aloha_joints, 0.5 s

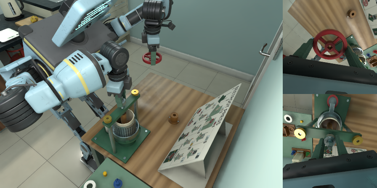R joints 148 29 -90 104 -65 96 55, 452 -97 1037, 0 1 -100, -37 93 1, 31. L joints 159 40 -95 110 123 -99 110, 419 169 1081, 0 0 -100, 63 -78 0, 88. Torso joints 333. Base. Camera 830 -473 1578, -43 58 -69, 82 58 -3
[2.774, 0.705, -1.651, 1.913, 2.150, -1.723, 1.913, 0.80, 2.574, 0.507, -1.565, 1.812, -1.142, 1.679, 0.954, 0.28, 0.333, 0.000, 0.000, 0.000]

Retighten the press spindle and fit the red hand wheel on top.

[2.775, 0.704, -1.650, 1.913, 2.151, -1.723, 1.914, 0.71, 2.461, 0.499, -1.420, 1.810, -1.209, 1.787, -0.093, 0.00, 0.333, 0.000, 0.000, 0.000]
